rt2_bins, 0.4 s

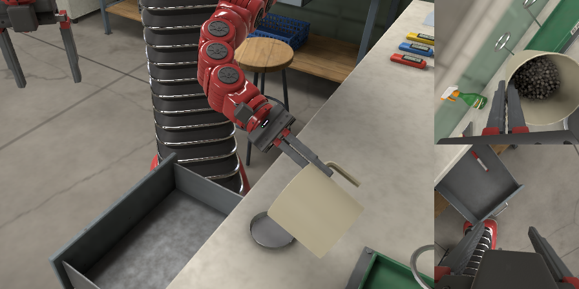R 645 -321 499, 0 0 -100, 0 -100 0, 80. L 837 114 377, 77 56 -31, 24 -70 -67, 3. Camera 1273 -143 840, -75 13 -64, 18 98 0

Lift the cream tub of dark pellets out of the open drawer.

0 128 128 128 128 128 128 0 119 122 133 146 106 127 255
